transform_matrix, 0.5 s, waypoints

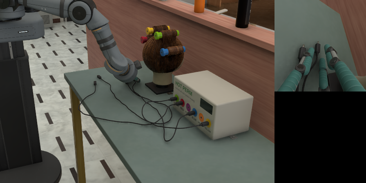R 217 576 26, -65 53 -54, -42 34 84, 31. Base. Camera 1634 -5 659, -84 35 -42, 39 92 0
matrix: -0.631 -0.421 -0.651 0.217 -0.776 0.337 0.534 0.576 -0.005 0.842 -0.539 0.026; gripper: 0.031
base: 0.000 0.000 0.000

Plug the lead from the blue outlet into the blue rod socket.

matrix: -0.644 -0.413 -0.643 0.196 -0.763 0.293 0.576 0.582 -0.050 0.862 -0.504 0.024; gripper: 0.034
